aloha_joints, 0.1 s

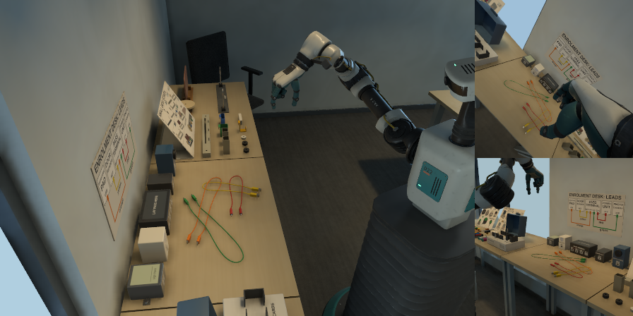R joints 45 107 119 102 -85 31, 352 -440 496, 5 -4 -100, 100 -8 5, 45, tips 15 3 125, 15 83 125, 6 44 74, -10 40 66, -22 39 60. Torso joints 306. Base. Camera 970 493 1048, -35 -74 -58, -90 43 -1
[0.790, 1.871, 2.082, 1.776, -1.489, 0.537, 0.47, 0.015, 0.003, 0.125, 0.015, 0.083, 0.125, 0.006, 0.044, 0.074, -0.010, 0.040, 0.066, -0.022, 0.039, 0.060, 0.306, 0.000, 0.000, 0.000]

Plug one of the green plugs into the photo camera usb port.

[0.675, 1.795, 2.075, 1.566, -1.419, 0.588, 0.33, 0.015, 0.012, 0.124, 0.015, 0.070, 0.125, 0.006, 0.044, 0.075, -0.010, 0.040, 0.067, -0.021, 0.039, 0.059, 0.306, 0.000, 0.000, 0.000]
